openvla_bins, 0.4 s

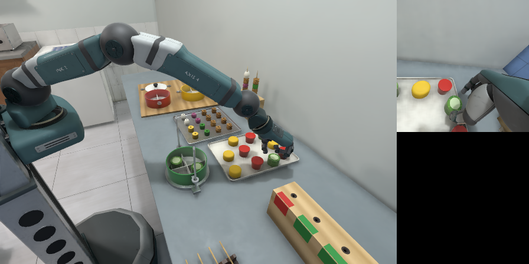R 263 71 702, 10 66 74, 92 22 -31, 30, tips 15 15 124, 15 78 125, 6 43 74. Base. Camera 1382, -2 -81 -58

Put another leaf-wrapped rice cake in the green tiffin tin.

129 137 136 128 128 128 81 128 128 128 128 128 128 128 128 128 128 128 128
